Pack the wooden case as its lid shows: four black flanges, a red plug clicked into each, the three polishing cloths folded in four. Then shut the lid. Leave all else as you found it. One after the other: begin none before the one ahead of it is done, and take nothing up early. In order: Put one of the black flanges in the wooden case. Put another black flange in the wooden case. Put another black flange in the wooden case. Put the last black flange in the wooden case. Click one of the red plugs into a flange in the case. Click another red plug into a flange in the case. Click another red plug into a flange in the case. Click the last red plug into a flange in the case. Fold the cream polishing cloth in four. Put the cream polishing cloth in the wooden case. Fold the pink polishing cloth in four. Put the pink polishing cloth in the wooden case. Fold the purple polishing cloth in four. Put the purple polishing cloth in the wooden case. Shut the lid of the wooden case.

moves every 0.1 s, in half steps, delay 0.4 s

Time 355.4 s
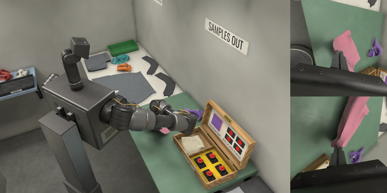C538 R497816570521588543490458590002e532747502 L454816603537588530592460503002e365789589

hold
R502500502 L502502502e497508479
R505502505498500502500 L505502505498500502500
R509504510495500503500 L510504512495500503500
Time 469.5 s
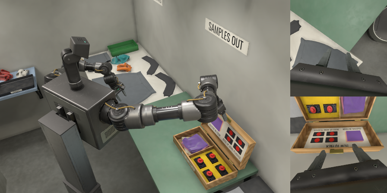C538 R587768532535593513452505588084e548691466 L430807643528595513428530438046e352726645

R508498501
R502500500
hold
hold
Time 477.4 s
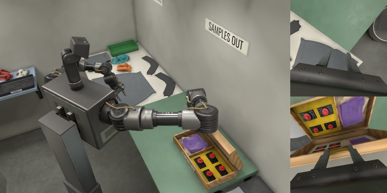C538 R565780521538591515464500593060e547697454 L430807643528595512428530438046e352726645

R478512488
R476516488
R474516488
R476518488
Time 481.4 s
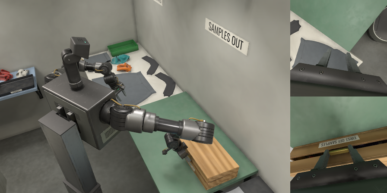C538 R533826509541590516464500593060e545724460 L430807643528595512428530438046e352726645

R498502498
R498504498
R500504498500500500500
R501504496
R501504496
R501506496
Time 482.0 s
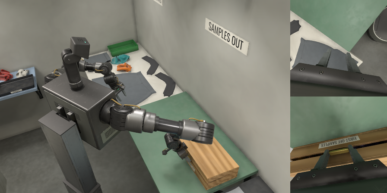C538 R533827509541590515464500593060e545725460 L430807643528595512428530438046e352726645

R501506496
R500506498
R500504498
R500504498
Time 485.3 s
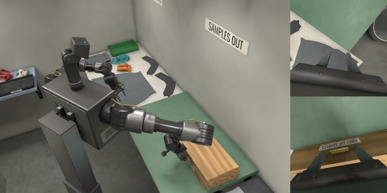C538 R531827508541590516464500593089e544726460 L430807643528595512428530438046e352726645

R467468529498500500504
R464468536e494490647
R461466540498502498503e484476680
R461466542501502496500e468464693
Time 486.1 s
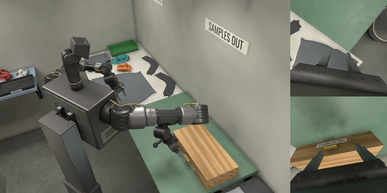C538 R518814517541590516464499593101e543721499 L430807643528595512428530438046e352726645

R461466538498500498503e410448613
R459466540e416454589
R462468536500500498500e423458574
R466474531e434464558
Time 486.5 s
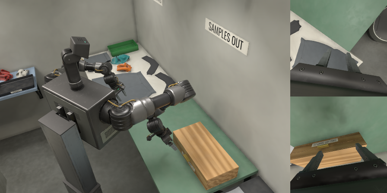C538 R509806526542589517464500593107e527709532 L430807643528595512428530438046e352726645

R473478526e447462540
R481488517e461474528
R490490511e475480516
R495494505
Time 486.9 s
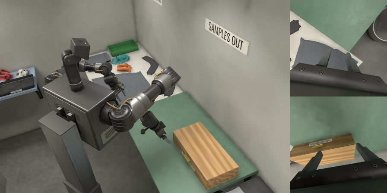C538 R503800533543588517463500593107e511700548 L430807643528595513428530438046e352726645

hold
hold
hold
hold
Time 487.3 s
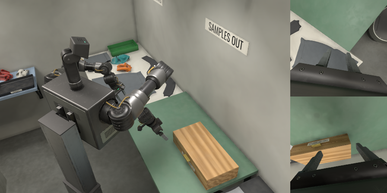C538 R500798536543588517463500593107e505696552 L430807643528595512428530438046e352726645

hold
hold
hold
hold
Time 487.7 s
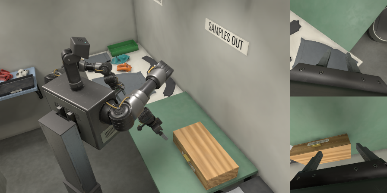C538 R500798536543589517463500593107e505696552 L430807643528595512428530438046e352726645

hold
hold
hold
hold
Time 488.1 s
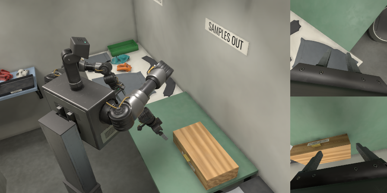C538 R500798536543589517463500593107e505696552 L430807643528595512428530438046e352726645

hold
hold
hold
hold
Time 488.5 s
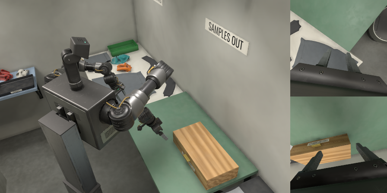C538 R500798536543589517463500593107e505696552 L430807643528595512428530438046e352726645

done
